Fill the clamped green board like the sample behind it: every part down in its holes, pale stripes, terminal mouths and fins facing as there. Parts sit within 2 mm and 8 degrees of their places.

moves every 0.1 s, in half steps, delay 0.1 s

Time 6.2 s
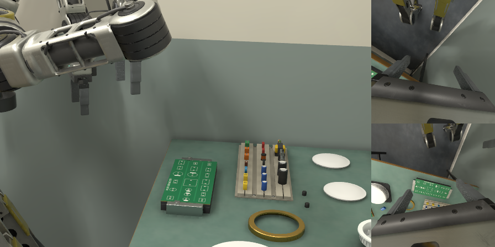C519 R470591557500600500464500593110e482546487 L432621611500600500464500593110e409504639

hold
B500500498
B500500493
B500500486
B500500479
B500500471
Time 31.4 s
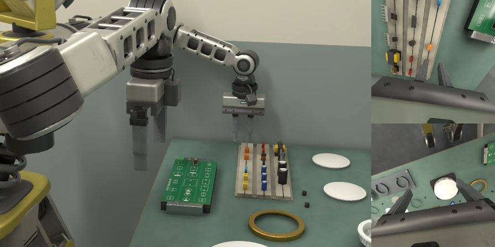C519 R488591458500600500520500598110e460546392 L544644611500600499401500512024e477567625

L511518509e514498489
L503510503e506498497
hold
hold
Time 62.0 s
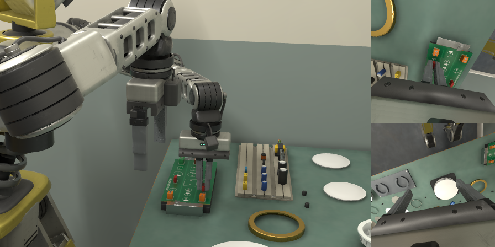C519 R488591458500600500520500598110e460546392 L513646541500600500401500512006e490595609

L501500501
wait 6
L500502500
L500506500
L499510499
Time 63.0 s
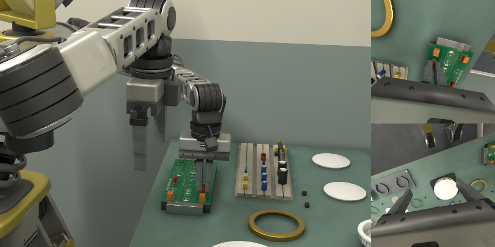C519 R488591458500600500520500598110e460546392 L514647541500600500401500513006e489595609

L499510499
L500508500
hold
hold
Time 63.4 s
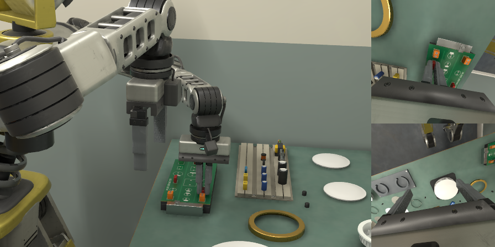C519 R488591458500600500520500598110e460546392 L513648541500600500401500513006e489596609

L500502500500500500510
L500502500500500500507
hold
hold
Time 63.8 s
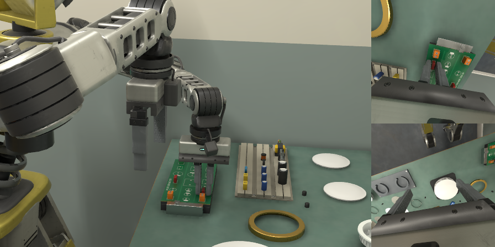C519 R488591458500600500520500598110e460546392 L513649541500600500401500513013e489596609

L500498500
L500488500
L500478500
L503474503
L507476507
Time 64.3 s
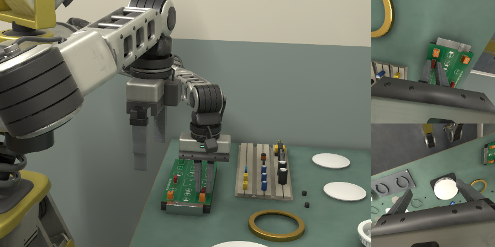C519 R488591458500600500520500598110e460546392 L513646541500600500401500513013e490595609

L522484520e498480513
L536496535
L554500553
L567500566500500500509
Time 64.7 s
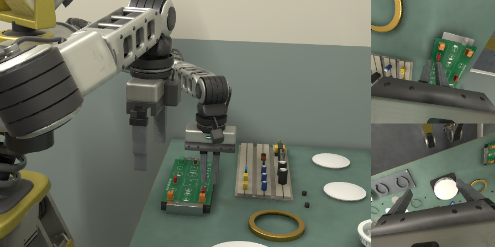C519 R488591458500600500520500598110e460546392 L519643547500600500401500513013e488591613

L574500571
L574502571
L564506561
L549510548
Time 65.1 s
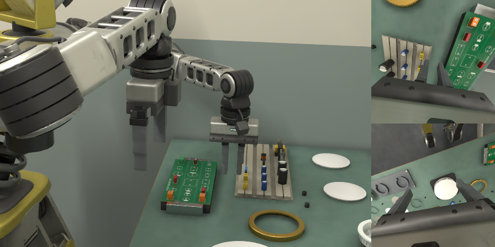C519 R488591458500600500520500598110e460546392 L535643562500600500401500513022e486588615

L531514529
L517514514
L506510506
hold
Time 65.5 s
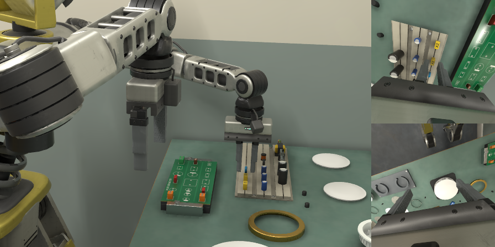C519 R488591458500600500520500598110e460546392 L541646567500600500401500513022e486588615

hold
hold
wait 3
L499504499
L499508499500498500500
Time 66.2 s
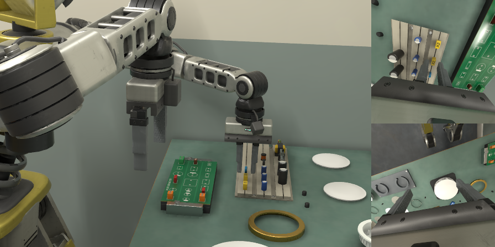C519 R488591458500600500520500598110e460546392 L540646567500600500401500513022e486589615

L499516499
L499522499
L499520499
L500512500
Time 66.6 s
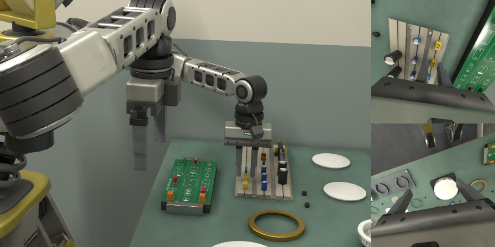C519 R488591458500600500520500598110e460546392 L540650567500600500401500512022e486590615

L500506500
hold
hold
L500500500500500500478
